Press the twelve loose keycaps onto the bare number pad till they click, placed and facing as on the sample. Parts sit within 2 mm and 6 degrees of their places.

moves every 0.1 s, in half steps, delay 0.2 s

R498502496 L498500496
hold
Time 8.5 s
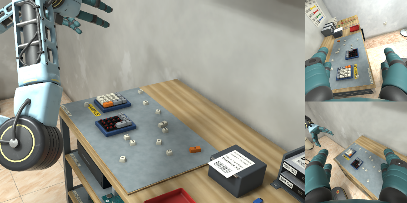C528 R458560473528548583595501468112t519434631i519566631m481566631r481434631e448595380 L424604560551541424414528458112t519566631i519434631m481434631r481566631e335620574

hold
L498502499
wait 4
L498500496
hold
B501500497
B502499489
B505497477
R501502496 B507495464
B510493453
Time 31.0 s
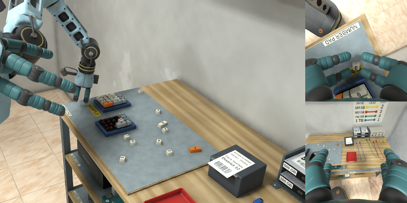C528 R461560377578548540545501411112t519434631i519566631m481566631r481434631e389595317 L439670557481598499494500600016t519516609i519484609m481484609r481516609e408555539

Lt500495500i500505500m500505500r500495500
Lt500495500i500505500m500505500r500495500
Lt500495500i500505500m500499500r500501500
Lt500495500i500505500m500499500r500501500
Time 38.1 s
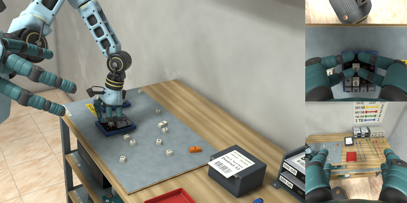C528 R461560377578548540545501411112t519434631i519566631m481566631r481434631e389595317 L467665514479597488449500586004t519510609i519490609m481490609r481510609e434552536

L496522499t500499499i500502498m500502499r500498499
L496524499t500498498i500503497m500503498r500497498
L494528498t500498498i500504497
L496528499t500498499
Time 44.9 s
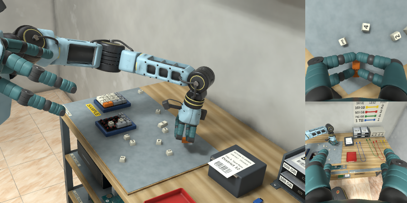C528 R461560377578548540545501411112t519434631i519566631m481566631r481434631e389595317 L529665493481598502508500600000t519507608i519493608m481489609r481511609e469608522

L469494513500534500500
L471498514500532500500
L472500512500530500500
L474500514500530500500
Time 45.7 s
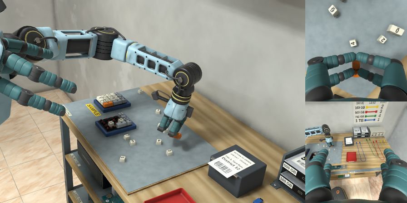C528 R461560377578548540545501411112t519434631i519566631m481566631r481434631e389595317 L520663498483598509545499589000t519507608i519493608m481489609r481511609e463600530

L480500508500524500500
L480500508500522500500
L480502508500522500500
L482500509500520500500
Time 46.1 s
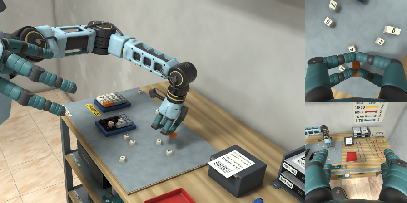C528 R462560377578548540545501411112t519434631i519566631m481566631r481434631e389595317 L517662499484598511557500582000t519507608i519493608m481489609r481511609e461596533

L482500509500520500500
L483500508500520500500
L483500508500520500500
L483500508500520500500
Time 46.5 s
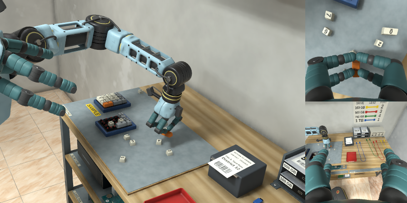C528 R461560377578548540545501411112t519434631i519566631m481566631r481434631e389595317 L514663501486598513567500574000t519507608i519493608m481489609r481511609e459592535

L483500508500520500500
L483500508500520500500
L484500506500520500500
L484500506500520500500
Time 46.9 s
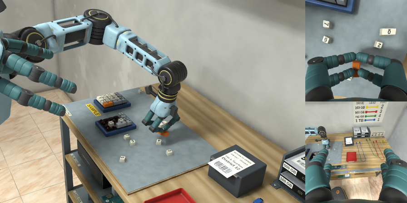C528 R461560377578548540545501411112t519434631i519566631m481566631r481434631e389595317 L512663502488598515575500566000t519507608i519493608m481489609r481511609e457589536

L484500506500520500500
L483502508500520500500
L483500508500518500500
L483500508500518500500
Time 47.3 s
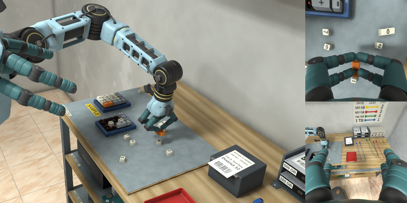C528 R461560377578548540545501411112t519434631i519566631m481566631r481434631e389595317 L509662503490598516583500556000t519507608i519493608m481489609r481511609e456585537

L484500506500520500500
L484502506502520501500
L484500506500520500500
L484500506500520500500
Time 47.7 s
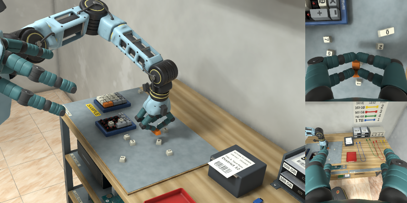C528 R461560377578548540545501411112t519434631i519566631m481566631r481434631e389595317 L507663505492598517589500546000t519507608i519493608m481489608r481511609e454581538

L483500508500520500500
L481500506500522500500
L481500506500522500500
L482500505500522500500
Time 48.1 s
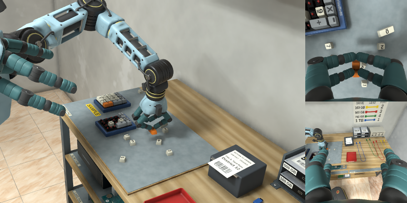C528 R461560377578548540545501411112t519434631i519566631m481566631r481434631e389595317 L505663506494598518594500535000t519507608i519493608m481489608r481511609e452578538

L484500506500522500500
L483500508500522500500
L483500508500522500500
L481502506500522500500
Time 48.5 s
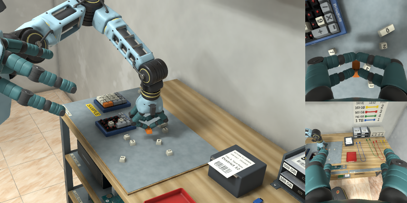C528 R461560377578548540545501411112t519434631i519566631m481566631r481434631e389595317 L502663507496598519597500523000t519507608i519493608m481489608r481511609e451574538

L482500505500524500500
L479500505500524500500
L479500505500526500500
L479500505500526500500
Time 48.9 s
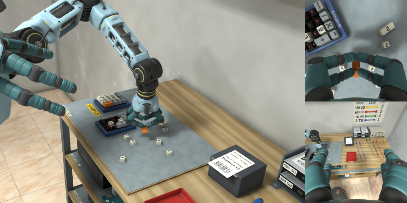C528 R461560377578548540545501411112t519434631i519566631m481566631r481434631e389595317 L499663508499598519600499509000t519507608i519493608m481489608r481511609e448570539

L481502506500526500500
L480500508500526500500
L478500507500526500500
L478500507500526500500
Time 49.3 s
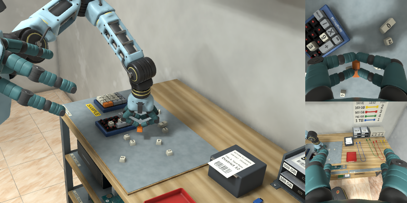C528 R461560377578548540545501411112t519434631i519566631m481566631r481434631e389595317 L496662509502598519600499494000t519507608i519493608m481489608r481511609e446566538

L483502503500520500500
hold
hold
hold
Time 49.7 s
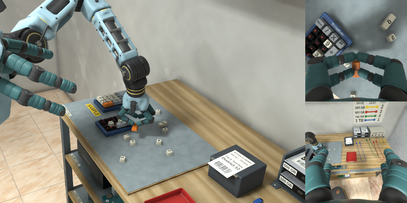C528 R461560377578548540545501411112t519434631i519566631m481566631r481434631e389595317 L493662511505598519598499479000t519507608i519493608m481489608r481511609e443563538

L492500502500510500500
L483500503500520500500
L477500506500528500500
L474500506500530500500
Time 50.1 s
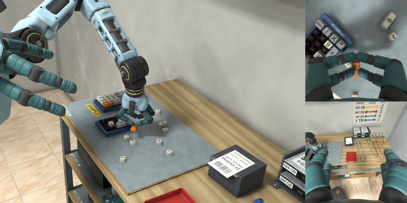C528 R462560377578548540545501411112t519434631i519566631m481566631r481434631e389595317 L493663511505598518597500476000t519507608i519493608m481489608r481511609e443562538

L474500506500532500500
L474502506500534500500
L472502505500536500500
L472502505500538500500
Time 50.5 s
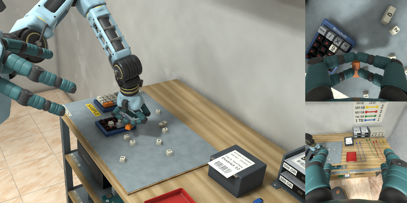C528 R461560377578548540545501411112t519434631i519566631m481566631r481434631e389595317 L489662512508598517592499460000t519507608i519493608m481489608r481511609e440558538

L469500506500540500500
L469500506500540500500
L467500506500542500500
L468502505500542500500
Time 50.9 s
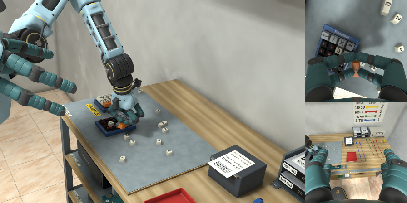C528 R461560377578548540545501411112t519434631i519566631m481566631r481434631e389595317 L485663513512598515580499441000t519506608i519493608m481489608r481511609e437554537

L466504504500540500500
L469506503500536500500
L474506502500528500500
L482506502500520500500
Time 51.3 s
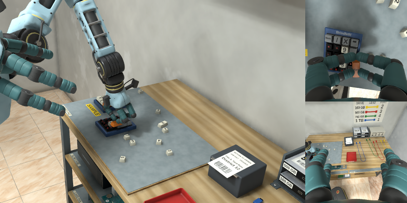C528 R461560376578548540545501411112t519434631i519566631m481566631r481434631e389595317 L480663514515598512563499423000t519506608i519493608m481489608r481511609e433550535

L489506502
hold
L497502501500502500500
hold
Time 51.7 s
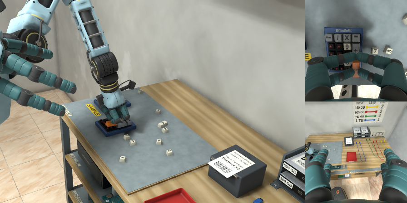C528 R461560376578548540545501411112t519434631i519566631m481566631r481434631e389595317 L477663514517598510552499415000t519506608i519493608m481489608r481511609e431548534

hold
hold
L497506498500502500500
L497510498500504500500
L497516498
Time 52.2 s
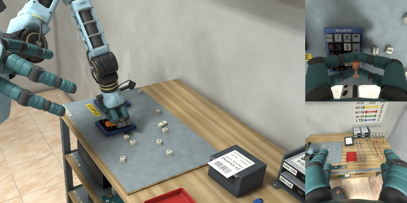C528 R461560376578548540545501411112t519434631i519566631m481566631r481434631e389595317 L477663514517598509551499414000t519506608i519493608m481489608r481511609e431548534

L497518501
L497516501
L498514499m500502499
Lt500502500i500499500m500501499r500499499
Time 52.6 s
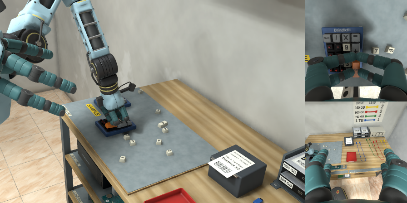C528 R461560376578548540545501411112t519434631i519566631m481566631r481434631e389595317 L477665514517598509550500413000t519506608i519493608m481489608r481511609e432549535

Lt500505500i500495500m500498500r500502500
Lt500507501i500493501m500496501r500503501
Lt500506501r500504501
hold
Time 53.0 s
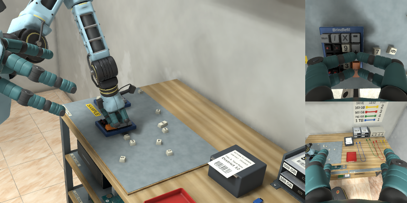C528 R461560377578548540545501411112t519434631i519566631m481566631r481434631e389595317 L477667514517598509550500413000t519508608i519492608m481489608r481511608e433551535

hold
Li500499500
L497500501
L497494501505500493500
L499488502509500487500
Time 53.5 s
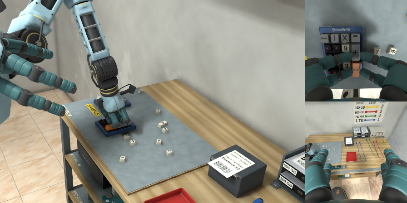C528 R461560376578548540545501411112t519434631i519566631m481566631r481434631e389595317 L477667514517598509550499413012t519514609i519486609m481486609r481515609e433551535

hold
L499494502
hold
L500500500501500498500
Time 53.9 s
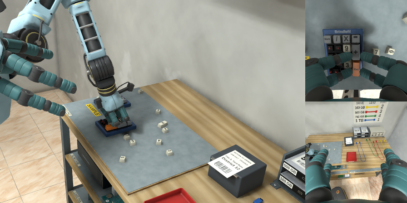C528 R461560376578548540545501411112t519434631i519566631m481566631r481434631e389595317 L477665514522597513550500413012t519514609i519486609m481486609r481515609e431550536

hold
hold
hold
hold
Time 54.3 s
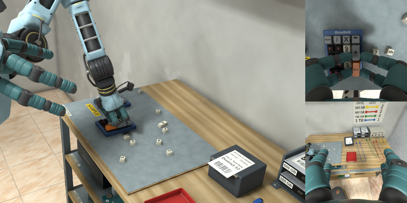C528 R462560376578548540545501411112t519434631i519566631m481566631r481434631e389595317 L477665514523596513550500413012t519514609i519486609m481486609r481515609e431550536

hold
Lt500495500i500505500m500505500r500495500
hold
L499502502499500497500t500495500i500505500m500505500r500495500
Lt500495500i500505500m500505500r500495500
Lt500495500i500505500m500505500r500495500
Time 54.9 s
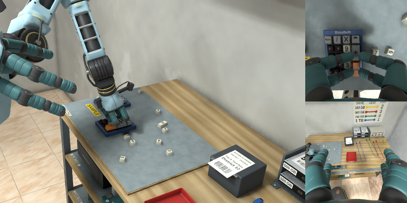C528 R461560376578548540545501411112t519434631i519566631m481566631r481434631e389595317 L477665514523596513550500413005t519510609i519489609m481489609r481511609e431551536

Li500505500m500505500r500495500
Lt500498499i500502499m500502499r500498499
Lt500498498i500503498m500503498r500497498
Lt500497497i500503497
L498504499t500497498m500503498r500497498
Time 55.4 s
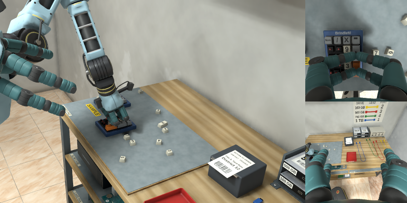C528 R461560376578548540545501411112t519434631i519566631m481566631r481434631e389595317 L478665514524596513550499413000t519506609i519493609m481494609r481507609e430551536

L497510498502500501500
L498516499
L497522501501500503500t500499499
L499526502
L499528502i500502498
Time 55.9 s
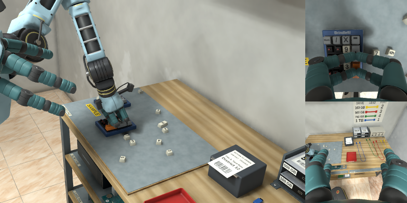C528 R461560376578548540545501411112t519434631i519566631m481566631r481434631e389595317 L478666514523596514550500413000t519505609i519493609m481494609r481506609e431552537

L499528502m500502500
L499528502m500501502r500499502
hold
Lt500499499r500500504
